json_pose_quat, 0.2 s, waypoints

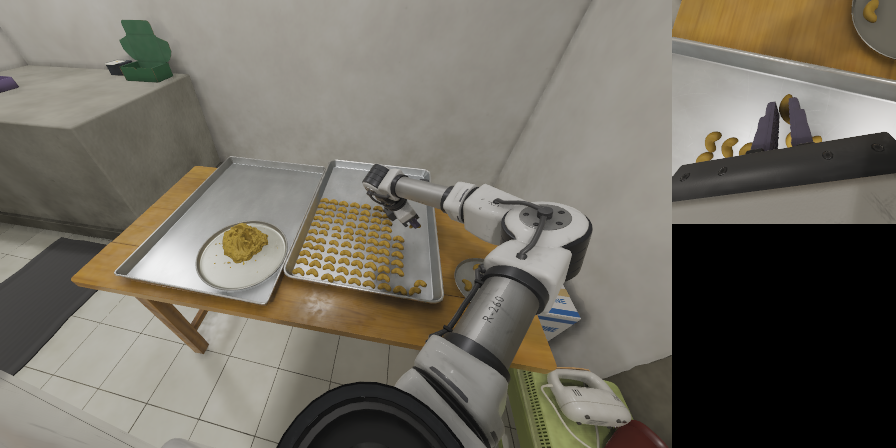R 857 -33 76, 32 -53 -79, -85 -53 1, 14. Base. Camera 248 25 617, 68 22 -70, 30 -95 0
{"arm": {"position": [0.857, -0.033, 0.076], "rotation": [0.163, 0.827, -0.458, 0.283], "gripper": 0.014}, "base": [0.000, 0.000, 0.000]}

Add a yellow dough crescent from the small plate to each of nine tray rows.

{"arm": {"position": [0.869, 0.004, 0.058], "rotation": [0.204, 0.750, -0.572, 0.260], "gripper": 0.012}}
